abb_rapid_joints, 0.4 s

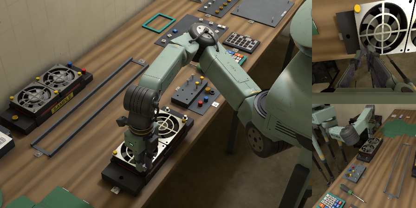R joints 27 103 -73 128 -70 95 107, 500 226 82, 0 0 -100, -7 -100 0, 14. Torso joints 574. Base. Camera 20 813 1025, 43 -59 -68, -80 -60 1
MoveAbsJ [27.3,102.6,-72.8,127.9,-69.5,95.1,107.2], vmax, fine, tool0;
g_MoveTo 13.5;
Set_torso [574.4];
Set_base [0.0,0.0,0.0];

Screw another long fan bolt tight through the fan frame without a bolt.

MoveAbsJ [25.4,100.2,-71.8,127.7,-70.7,97.8,52.5], vmax, fine, tool0;
Set_base [0.0,-0.1,0.0];
